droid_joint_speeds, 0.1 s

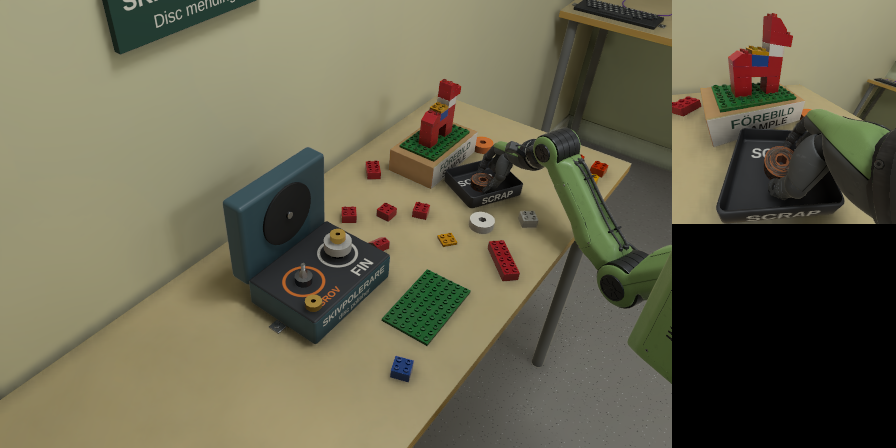R joints 32 2 98 -83 36, 657 -157 21, 26 32 -91, 87 -49 7, 33, tips 15 15 124, 15 81 126, 6 44 64, -10 43 56. Torso joints 536. Base. Camera -149 706 848, 66 -38 -65, -50 -87 0

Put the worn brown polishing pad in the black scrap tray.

[0.03, 0.00, 0.01, -0.05, 0.00, 0.58, 0.003, -0.016, -0.001, 0.000, 0.000, 0.000, 0.000, -0.004, 0.012, 0.000, 0.004, 0.020, 0.000, 0.000, 0.000, 0.00]
